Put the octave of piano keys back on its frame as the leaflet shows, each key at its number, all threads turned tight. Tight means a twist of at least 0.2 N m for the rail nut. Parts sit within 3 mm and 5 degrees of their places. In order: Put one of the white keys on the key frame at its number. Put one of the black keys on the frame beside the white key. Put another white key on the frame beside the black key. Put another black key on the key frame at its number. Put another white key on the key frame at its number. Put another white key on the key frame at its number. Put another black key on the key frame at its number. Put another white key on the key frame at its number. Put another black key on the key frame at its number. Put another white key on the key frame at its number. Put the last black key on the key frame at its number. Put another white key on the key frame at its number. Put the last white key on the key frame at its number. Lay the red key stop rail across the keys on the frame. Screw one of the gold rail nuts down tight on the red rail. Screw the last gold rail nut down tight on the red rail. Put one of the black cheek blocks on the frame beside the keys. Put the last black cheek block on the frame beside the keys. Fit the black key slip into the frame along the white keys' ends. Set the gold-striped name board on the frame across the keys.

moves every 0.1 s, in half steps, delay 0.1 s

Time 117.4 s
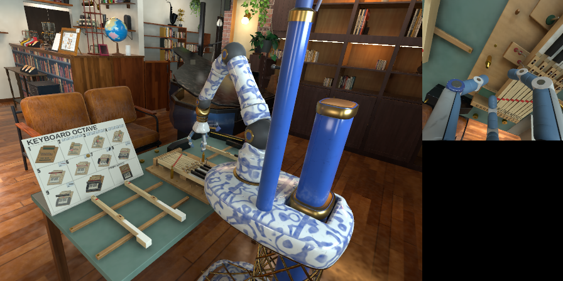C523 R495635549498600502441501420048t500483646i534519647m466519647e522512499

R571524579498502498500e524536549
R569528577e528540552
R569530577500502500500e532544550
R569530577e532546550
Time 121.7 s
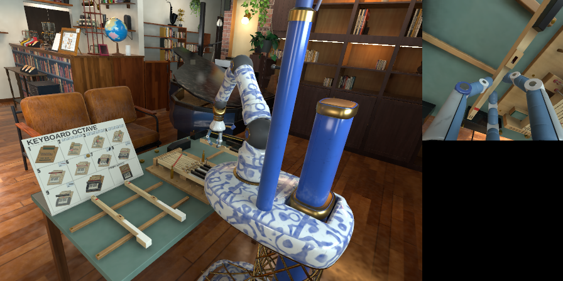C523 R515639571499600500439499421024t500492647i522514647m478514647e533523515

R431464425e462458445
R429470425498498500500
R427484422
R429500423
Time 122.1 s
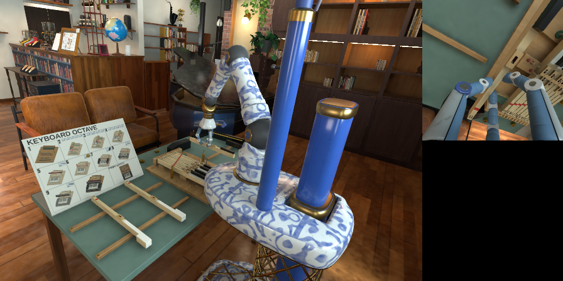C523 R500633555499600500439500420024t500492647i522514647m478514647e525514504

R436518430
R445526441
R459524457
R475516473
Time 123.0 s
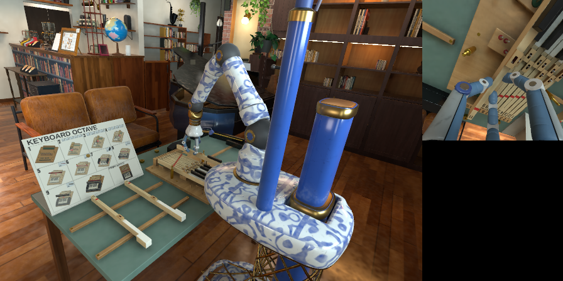C523 R485638539500600499439499420024t500492647i522514647m478514647e516513497

R500498500
R500502500
R498510502498498502500
R498520502
R500526502
R500524498502500502500
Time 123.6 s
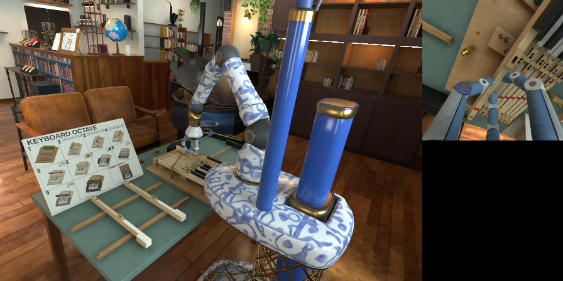C523 R485640539499600498440498420024t500492647i522514647m478514647e515515499

R502522496505500507500
R504514499507500507500
R502506498503500504500
hold
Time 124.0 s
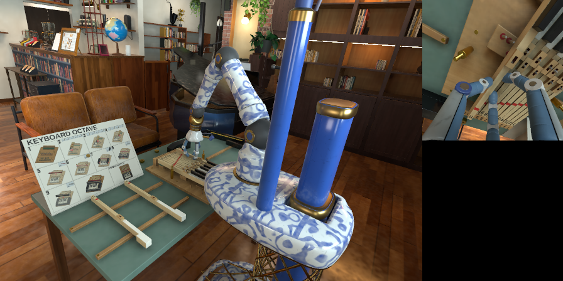C523 R485645539496600501440498420024t500492647i522514647m478514647e515516501

hold
Rt500502499i501499500m499499500
Rt500490499i510506500m490506500
Rt500491498i509505499m491505499
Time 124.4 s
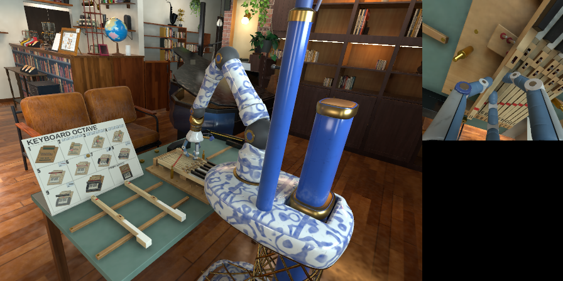C523 R485645538495600501440498420026t500491647i522515647m477514647e516516501

Rt500491498i509504499m491505499
Rt500494500i510505499m492504500
Rt500499501i506503500m496502500
Ri502501501
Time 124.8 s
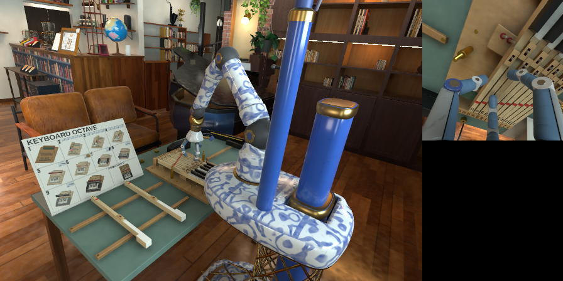C523 R485645538495600501440498420049t500481645i534520646m466520647e516516501

Rt500502501
Ri498498501
Ri497497500
Ri497496500
Ri497496500
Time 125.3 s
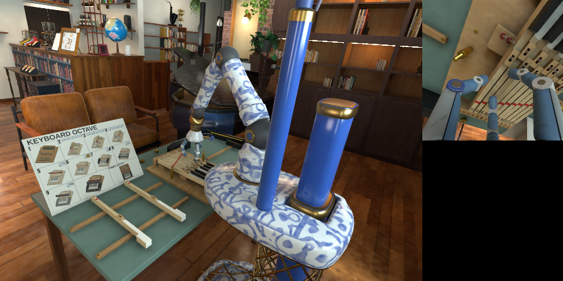C523 R485645538495600501440498420048t500482646i534520647m466520646e516516501

Ri498498500
Ri499500500
Ri501503500
R500492500i503505499
R500480500i505507499
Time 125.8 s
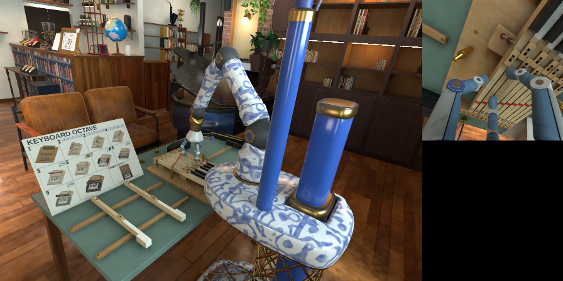C523 R485645538495600501440498420047t500482646i532518647m466520646e516516501

R493464489i503503500
R478452469i500499500m500499500
R461456443
R445476421i498497500
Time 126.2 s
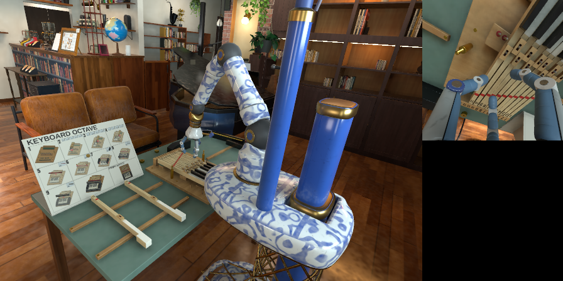C523 R483638536495600501440498420050t500482646i536523646m466520646e517512496

R437492410498500498500
R433496405
R435496405
R435498405e460498445
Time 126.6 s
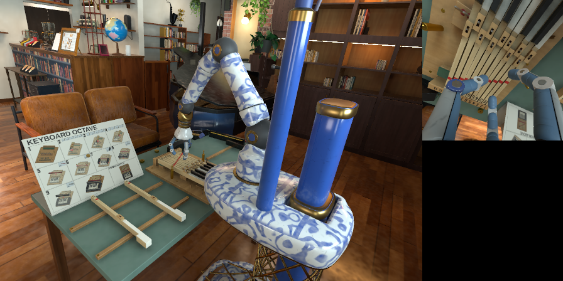C523 R471635518496600501440499420048t500482646i534520646m466520646e511508485

R435498403498500498500e458502445
R433498403
R435500405
R435500405
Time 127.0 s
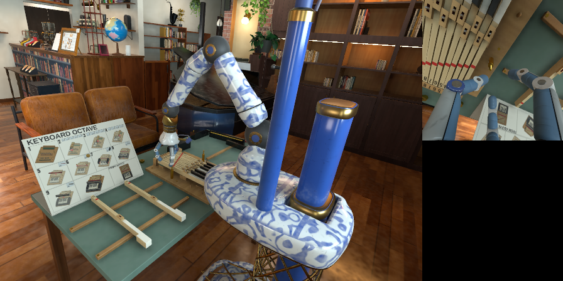C523 R457634498497600501440499420048t500482646i534520646m466520646e503508474

R437502406498502500500
R435502405
R437508406498500498500
R437514408
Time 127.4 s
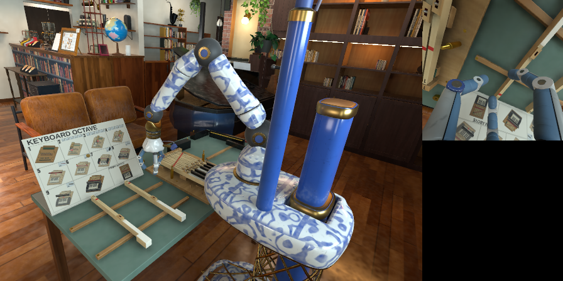C523 R443635478498600500439499421048t500482646i534520646m466520646e495511464

R437522408
R437526408
R437528408500502500500
R439528408
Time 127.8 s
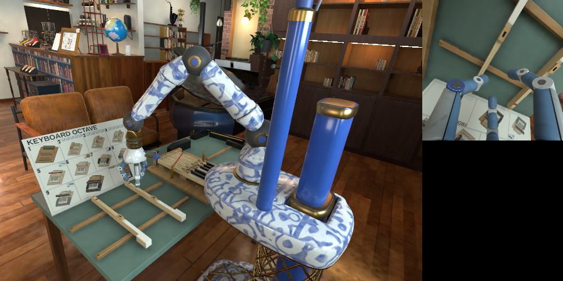C523 R430639459500600500439500420048t500482646i534520646m466520646e486518454

R442526412e464550449
R445524421498500502500e467550454
R456520434498500500500
R469514454
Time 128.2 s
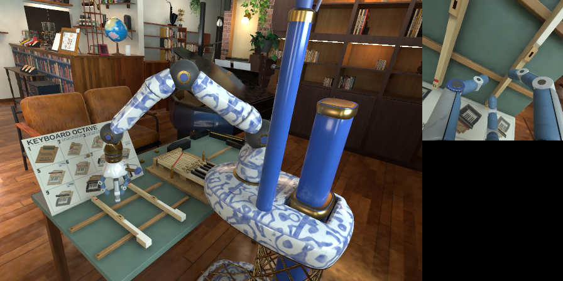C523 R417645440501600500439501421048t500482646i534520646m466520646e478529444

R485508476
hold
R498500500
hold
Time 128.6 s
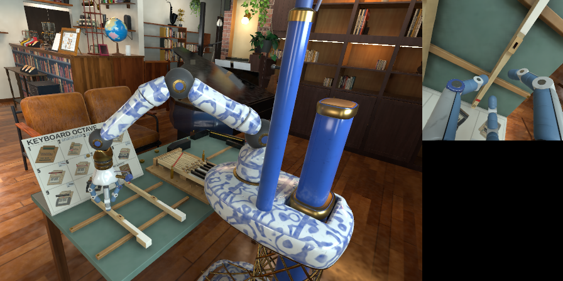C523 R413647434501600500439501421048t500482646i534520646m466520646e475534440

hold
R502506500
R502514500
R502524500
R500530502
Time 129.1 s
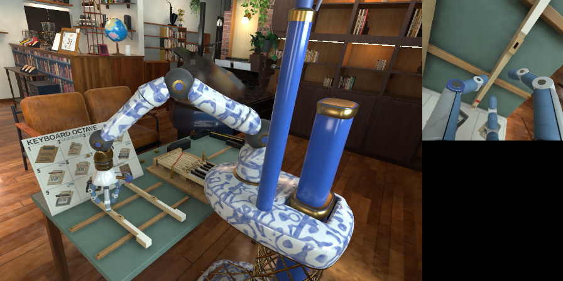C523 R413648434501600500439500421048t500482646i534520646m466520646e475535440

R500528502
R500520500
R502510500
hold
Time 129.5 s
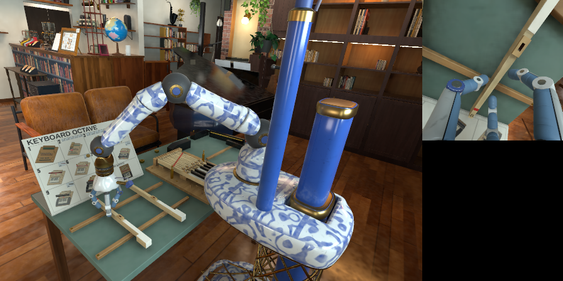C523 R413654434501600500439500421048t500482646i534520646m466520646e473538440

hold
hold
Rt500511499i490494500m511494500
hold
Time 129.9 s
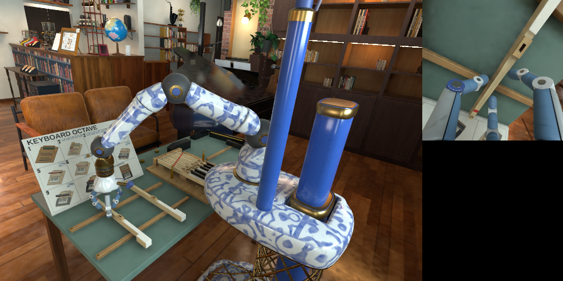C523 R413654434501600500439500421048t500483646i534520646m466519646e473538440

Ri491494500m510495500
Rt500504499m505497500
Rt500506498i495496500m506496499
Rt500509498i493495500m507494499
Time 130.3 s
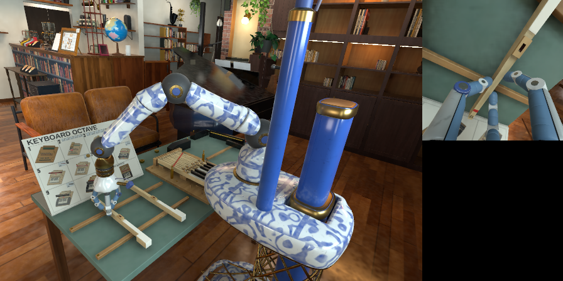C523 R413654434501600500439500421028t500491646i525515647m476515647e473538440

Rt500511496i492494499m507492498
Rt500512495i492492498m506491498
Rt500513493i494491497m504490497
Rt500513492i497490496m503489496
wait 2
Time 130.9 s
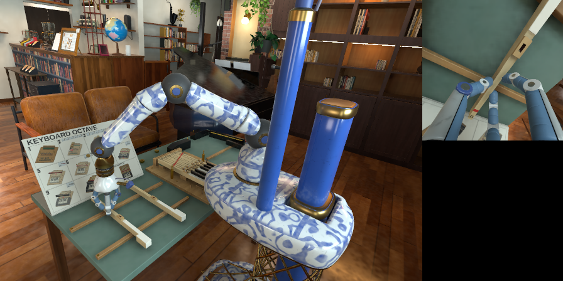C523 R413654434501600500439500421023t500493647i521514647m478514647e473538440

R500488500
R502472502
R510450515
R522436533
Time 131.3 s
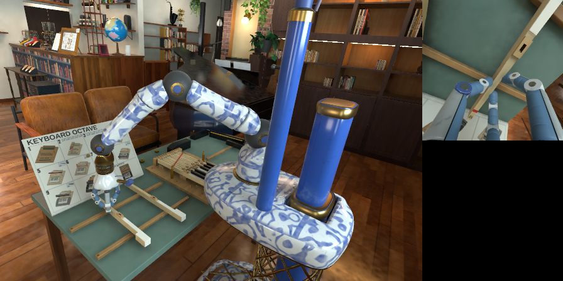C523 R413650435501600500439500421023t500492647i521514647m478514646e474536441

R539440557
R551452577
R558460588
R560464588
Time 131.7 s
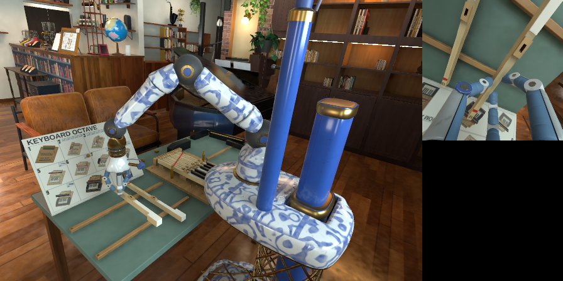C523 R422639447500600500439500421023t500492647i521514647m478514646e481524447

R560468588
R561472590
R561480590
R561488590e536474537
